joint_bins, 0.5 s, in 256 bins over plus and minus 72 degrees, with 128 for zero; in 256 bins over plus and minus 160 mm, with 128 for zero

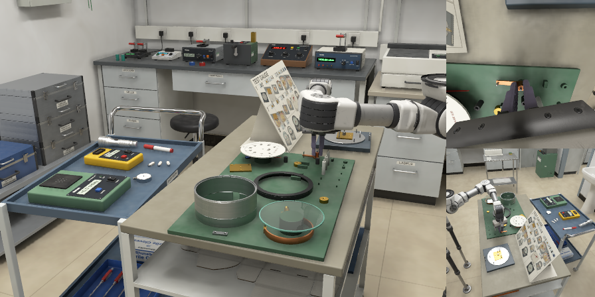R joints -37 96 90 124 85 86 -12, 604 -168 40, 0 0 -100, -96 -28 0, 12. Torso joints 615. Base. Camera 341 1399 632, 34 -87 -35, -93 -36 -2

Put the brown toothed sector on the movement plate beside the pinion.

128 130 124 128 124 130 128 1 128 128 128 128
